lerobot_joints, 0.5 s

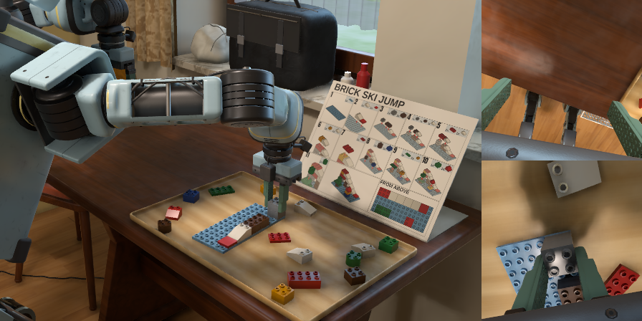R joints -42 116 47 95 96 -63 31, 494 -441 45, 0 0 -100, -7 -100 0, 31. L joints 129 19 -85 106 102 -96 87, 431 31 245, 0 0 -100, 0 -100 0, 110. Torso joints 379. Base. Camera -591 -1144 711, 74 55 -39, 60 -80 2
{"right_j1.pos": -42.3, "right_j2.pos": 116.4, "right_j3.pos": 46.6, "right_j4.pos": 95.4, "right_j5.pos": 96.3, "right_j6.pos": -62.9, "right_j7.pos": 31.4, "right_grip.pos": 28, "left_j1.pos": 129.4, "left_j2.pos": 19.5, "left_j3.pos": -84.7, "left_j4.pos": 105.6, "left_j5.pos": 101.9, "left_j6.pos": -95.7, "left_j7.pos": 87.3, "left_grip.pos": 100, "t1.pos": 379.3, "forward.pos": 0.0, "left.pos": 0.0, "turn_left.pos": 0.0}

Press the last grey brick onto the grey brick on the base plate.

{"right_j1.pos": -42.4, "right_j2.pos": 116.5, "right_j3.pos": 46.5, "right_j4.pos": 95.4, "right_j5.pos": 96.3, "right_j6.pos": -62.7, "right_j7.pos": 31.5, "right_grip.pos": 38, "left_j1.pos": 129.4, "left_j2.pos": 19.5, "left_j3.pos": -84.7, "left_j4.pos": 105.6, "left_j5.pos": 101.9, "left_j6.pos": -95.7, "left_j7.pos": 87.2, "left_grip.pos": 100, "t1.pos": 379.4, "forward.pos": -0.2, "left.pos": 0.0, "turn_left.pos": 0.0}
